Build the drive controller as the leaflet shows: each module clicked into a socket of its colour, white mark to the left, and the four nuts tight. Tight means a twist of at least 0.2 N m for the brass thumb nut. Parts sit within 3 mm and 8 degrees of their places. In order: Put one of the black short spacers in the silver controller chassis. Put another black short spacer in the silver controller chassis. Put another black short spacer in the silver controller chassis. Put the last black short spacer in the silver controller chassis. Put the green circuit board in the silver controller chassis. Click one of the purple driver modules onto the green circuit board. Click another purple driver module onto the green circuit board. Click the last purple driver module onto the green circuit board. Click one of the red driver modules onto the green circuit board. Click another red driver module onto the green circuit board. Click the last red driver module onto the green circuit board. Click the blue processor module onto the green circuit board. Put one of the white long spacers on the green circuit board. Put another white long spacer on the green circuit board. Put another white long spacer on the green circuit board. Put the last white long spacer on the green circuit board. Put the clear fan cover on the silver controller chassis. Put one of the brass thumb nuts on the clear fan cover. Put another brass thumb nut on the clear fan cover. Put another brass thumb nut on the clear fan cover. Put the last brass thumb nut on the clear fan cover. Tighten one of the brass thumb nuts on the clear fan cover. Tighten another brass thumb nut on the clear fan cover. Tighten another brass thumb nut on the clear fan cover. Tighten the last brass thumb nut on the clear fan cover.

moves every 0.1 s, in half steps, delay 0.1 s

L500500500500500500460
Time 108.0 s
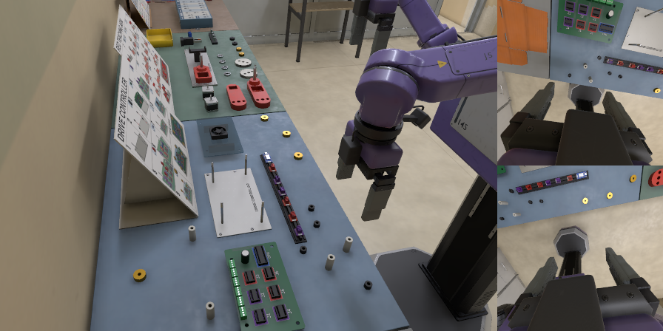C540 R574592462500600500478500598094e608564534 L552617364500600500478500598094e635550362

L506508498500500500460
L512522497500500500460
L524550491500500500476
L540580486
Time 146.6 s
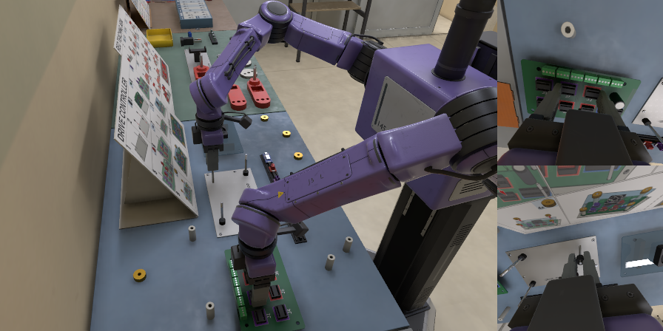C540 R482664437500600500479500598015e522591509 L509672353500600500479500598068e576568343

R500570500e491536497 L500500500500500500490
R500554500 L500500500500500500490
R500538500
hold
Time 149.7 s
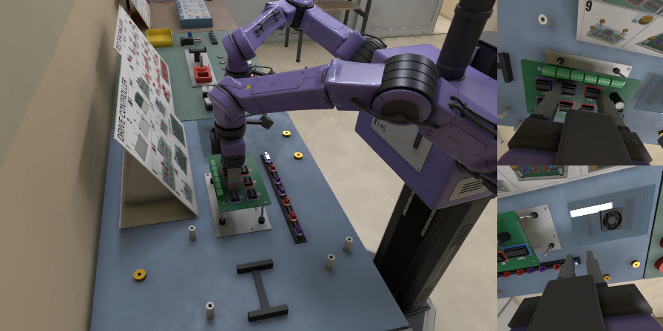C540 R498648469499600500479500598025e541591541 L495655418501600500479500598069e565573379

R500500500
L499506502
hold
hold
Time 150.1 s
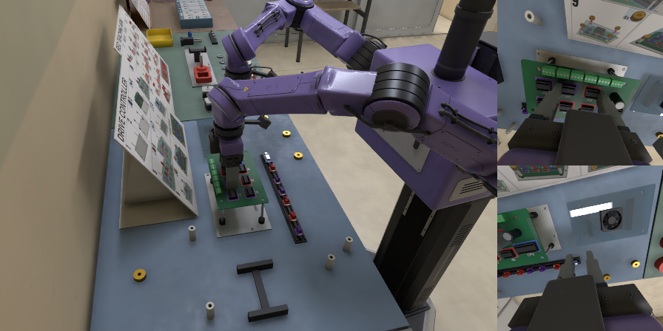C540 R498648469499600500479500598025e541591541 L494657420500600500479500598069e563577380

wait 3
L502500499
L502504499e496506493
L502508499e490512488
L500514500e492516486
L500514500
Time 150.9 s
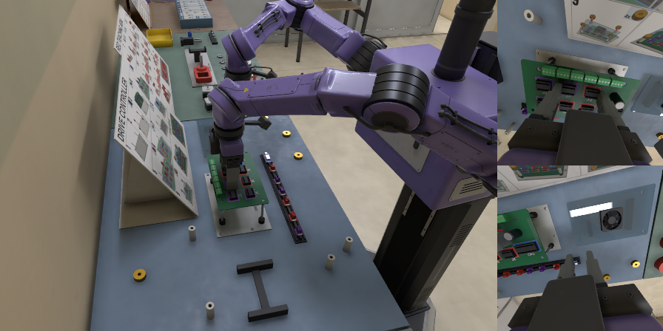C540 R498648469499600500479500598025e541592541 L494658420500600500479500598069e563578379

L500514500
hold
hold
hold
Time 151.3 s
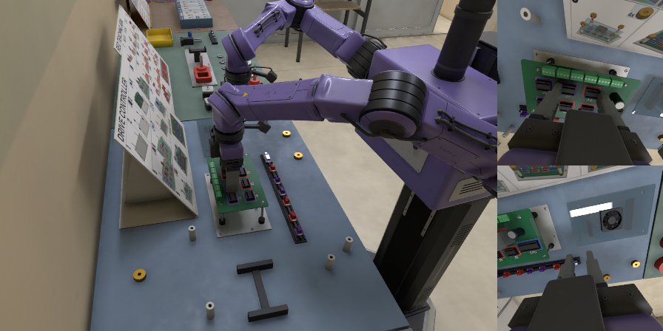C540 R498648469500600500479500598025e541592541 L494660420500600500479500598069e562579378

hold
L500516500
L500534500
L500556500e483534492
L500566500e482540489
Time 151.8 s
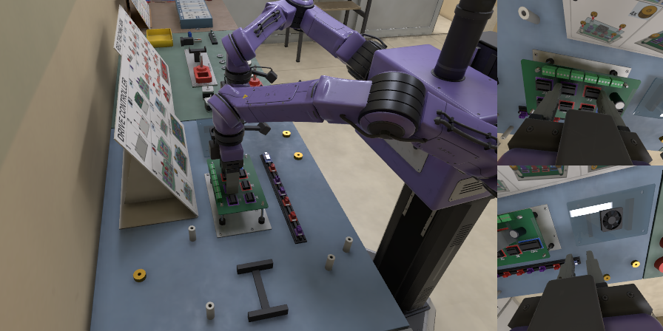C540 R498648469499600500479500598025e541592541 L494662420500600500479500598069e561580378

L500560500
L502546499
L500528500
hold
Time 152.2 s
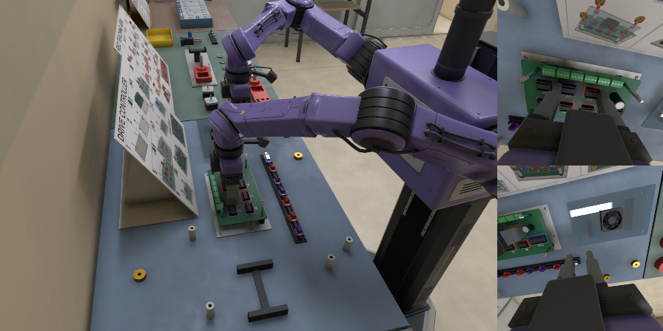C540 R498648469500600500479500598025e541592541 L494672420500600500479500598069e559586377

hold
hold
L502502499500500500510
L502502499500500500509
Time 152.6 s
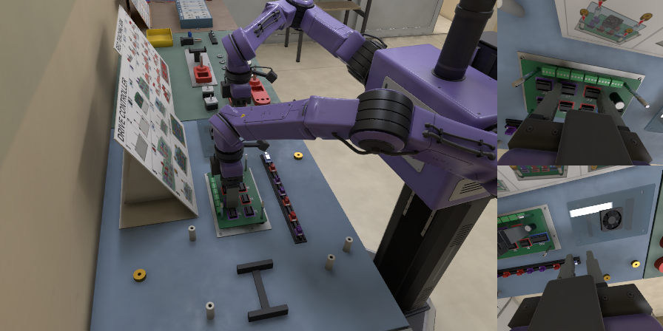C540 R498648469499600500479500598025e541591541 L494674420500600500479500598069e559587377

hold
hold
L500496500
L500482500
L502464499
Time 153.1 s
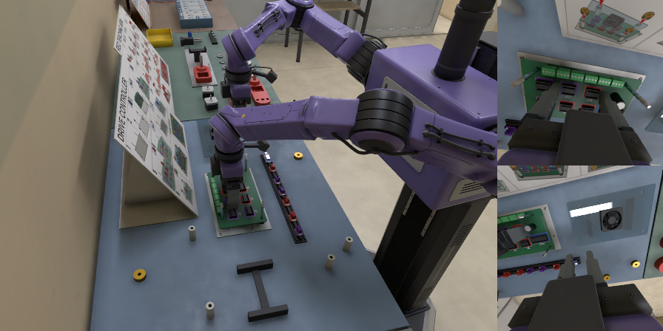C540 R498648469499600500479500598025e541592541 L494674420500600500479500598078e559587377

L513432500
L530414504500500500460
L565428510500500500460e537422477
L603464515499500498460e542420473
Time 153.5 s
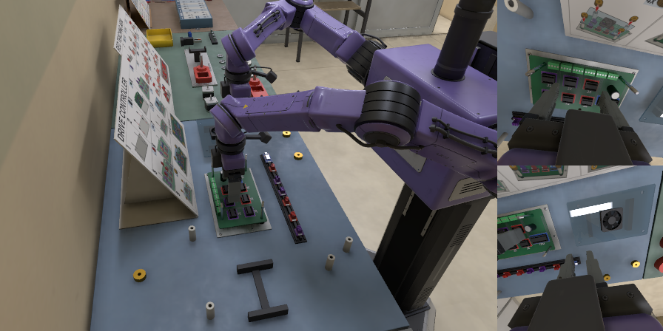C540 R498648469500600500479500598025e541592541 L495666420500600500479500598070e561581376

L631498519499500498486e546422474
L642516520e547430482
L632524517
L617530515
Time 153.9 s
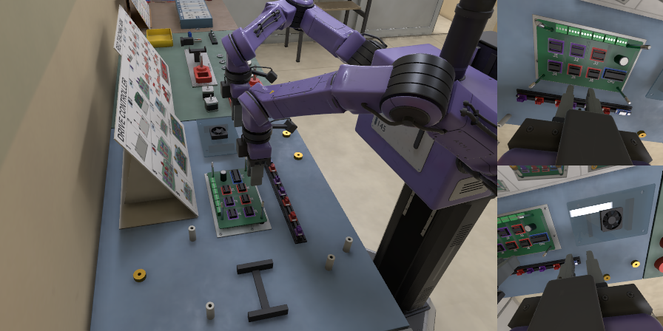C540 R498648469500600500479500598025e541591541 L513662423499600500479500598025e568569372

L582532509
L550532506
L523522501
L509512502
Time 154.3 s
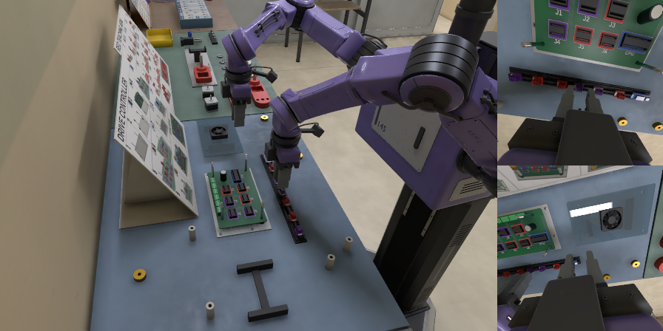C540 R498648469499600500479500598025e541592541 L528666425500600500479500598025e572563373

hold
hold
hold
L500514500
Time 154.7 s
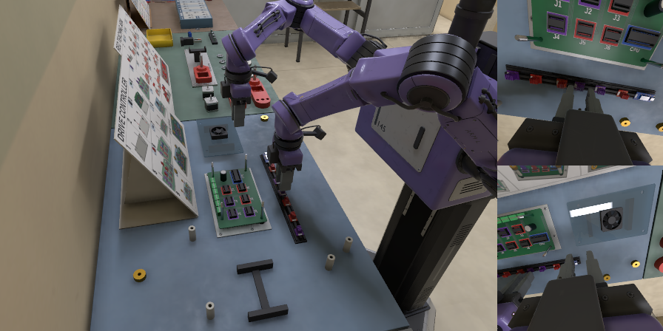C540 R498648469499600500479500598025e541592541 L529668425500600500479500598025e572563373

L500526500
L502536499
L502534499
L501524498
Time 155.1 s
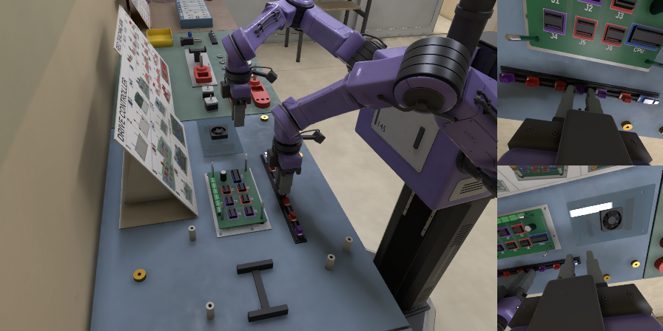C540 R498648469499600500479500598025e541592541 L529672425500600500479500598025e571564374

L500514500
hold
L500502500
hold
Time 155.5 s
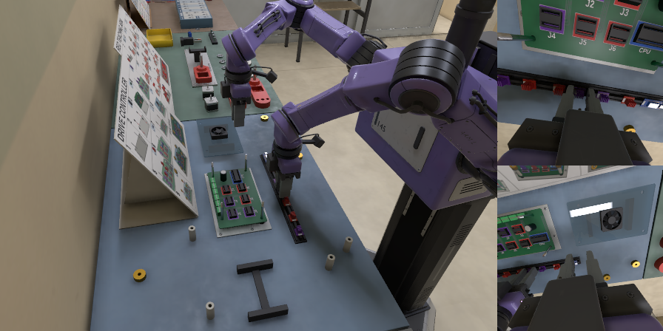C540 R498648469499600500479500598025e541592541 L529674425500600500479500598025e570566375

L502500499500500500474
hold
L500498500
hold
hold
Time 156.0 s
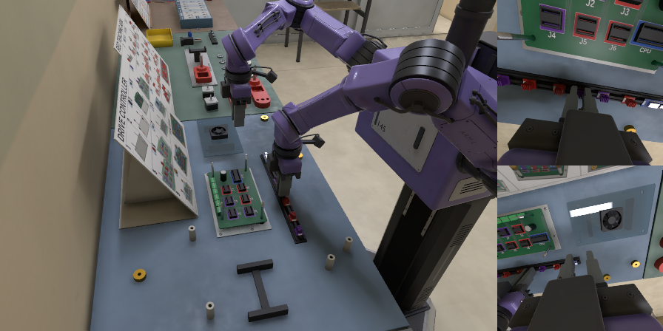C540 R498648469499600500479500598025e541592541 L529674425500600500479500598013e570566375

L500500500
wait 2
L499484498
L494464495e509488483
L477436480e515482466
L456420463e513484454
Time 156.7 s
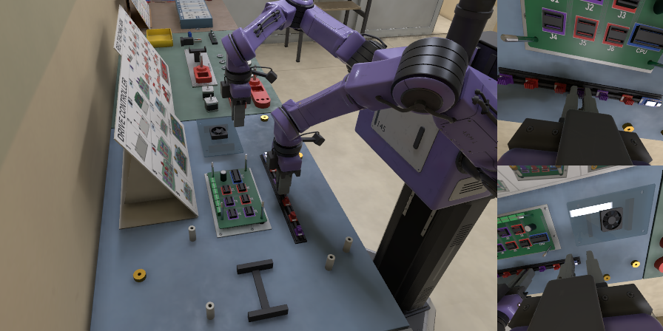C540 R498648469500600500479500598025e541592541 L529671425500600500479500598013e571565374

L427438436e502502449
L408468421e483524451
L401504415e471542459
L408522423e468548470
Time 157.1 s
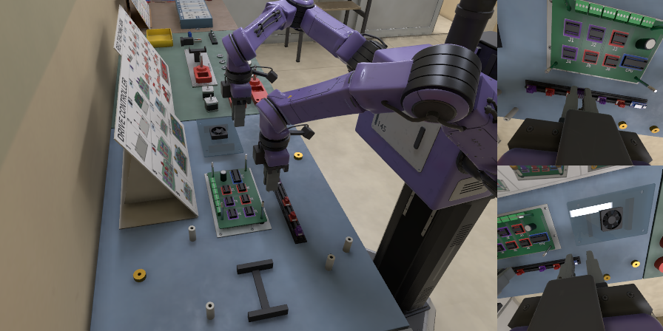C540 R498648469499600500479500598025e541592541 L518662416501600500479500598013e571564367

L433530443
L461530466
L483522484
hold
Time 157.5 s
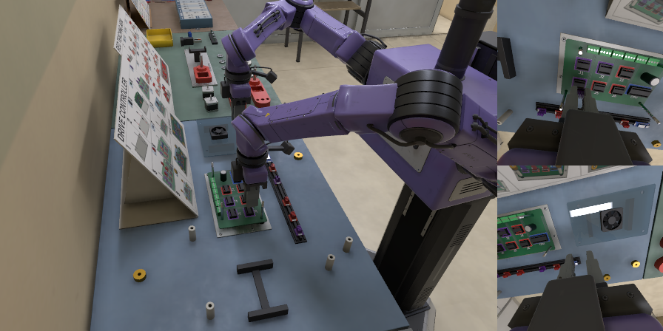C540 R498648469499600500479500598025e541592541 L507667407501600500479500598013e567571363

hold
hold
L500500500
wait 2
L500504500
L500508500
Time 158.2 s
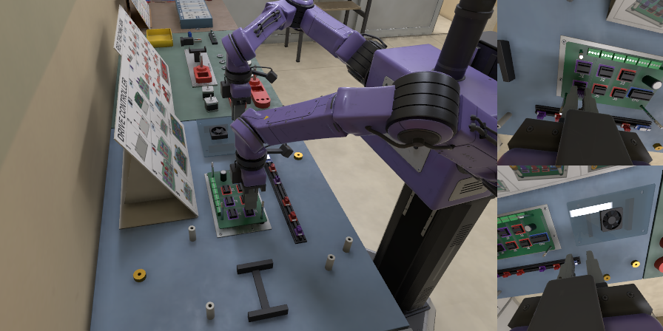C540 R498648469499600500479500598025e541592541 L507668407500600500479500598013e566572363

L500514500
L500516500501498502500
L500518500
L500518500
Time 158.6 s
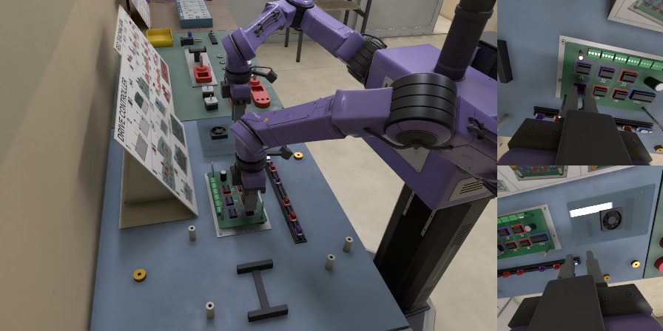C540 R498648469499600500479500598025e541592541 L507669407500600500478500598013e566573363

L499522498500500500500
L499524498
L500524500
L500518500
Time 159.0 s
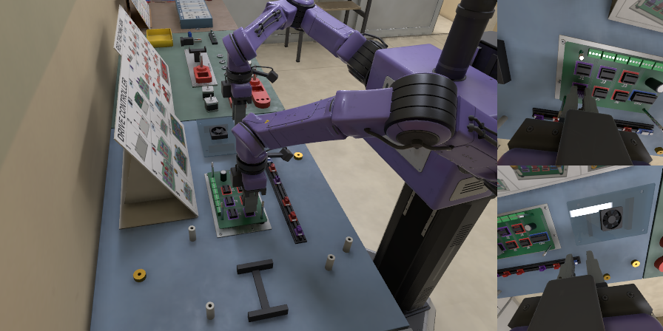C540 R499648469499600500479500598025e541591541 L507671407499600500478500598013e565573364

L500504500
L500496500
L500492500
hold
hold
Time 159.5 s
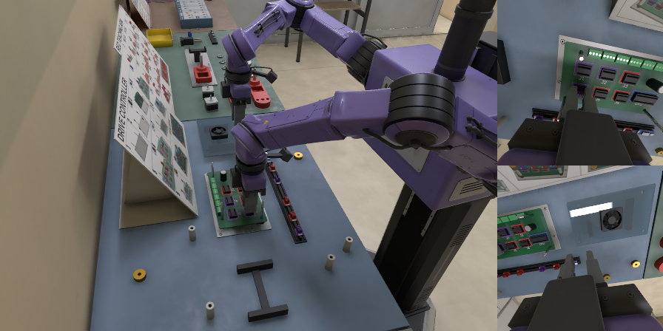C540 R498649469500600500479500598025e541592541 L507671407500600500478500598013e565573364

hold
hold
hold
hold
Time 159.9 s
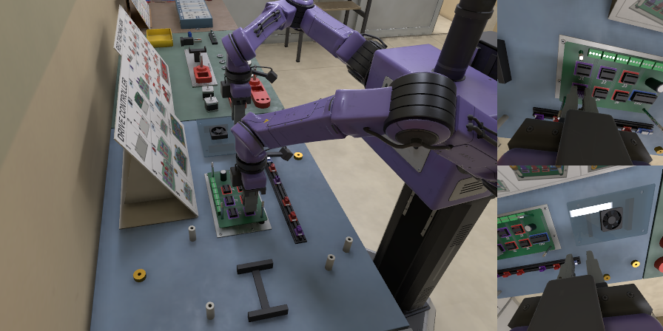C540 R498648469499600500479500598025e541592541 L507670407500600500478500598013e566573364

hold
L500502500
L500504500
L500506500
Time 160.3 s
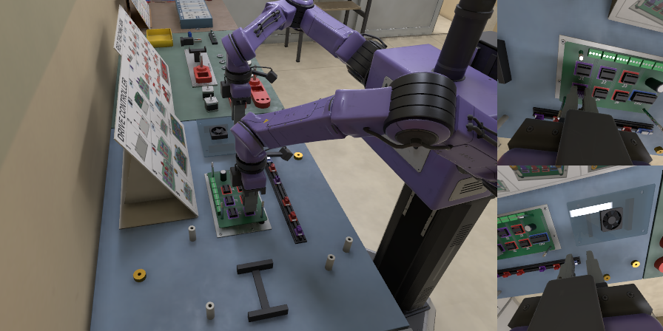C540 R498648469499600500479500598025e541592541 L507670407500600500478500598013e566573364

L500504500500500500511
hold
hold
hold
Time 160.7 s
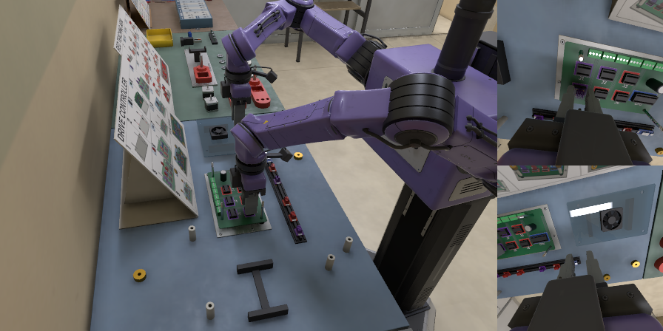C540 R498648469499600500479500598025e541592541 L507671407500600500478500598024e565573364

L502498499
L502484499
L502466499
L500432500e519474488
L503406497e528462483
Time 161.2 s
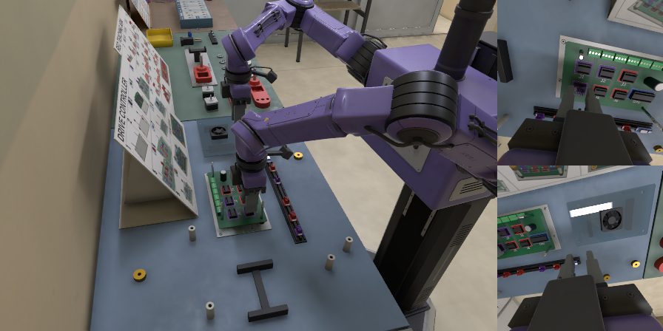C540 R498648469500600500479500598025e541592541 L507668407500600500478500598024e566572364

L525404486e541450471
L554422471500500500503
R502500499 L586466458
L604504448
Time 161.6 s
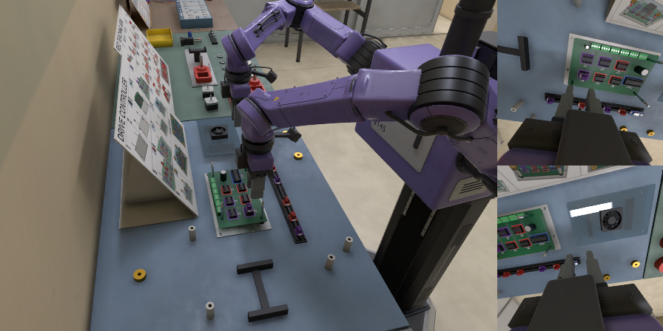C540 R498648469500600500479500598025e541591541 L511654404499600500478500598027e572565360

L616532442
L616546440e556472444
L600556449e539486455
L577564463
